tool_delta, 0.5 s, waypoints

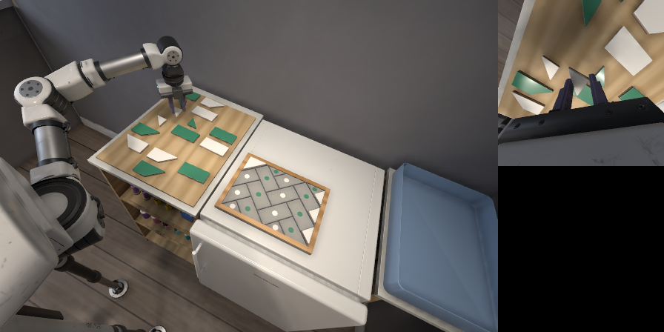R -194 609 703, 0 100 0, 91 0 42, 30. Base. Camera 1537, 10 80 60, 99 -13 0

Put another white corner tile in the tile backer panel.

R316525499501499465490
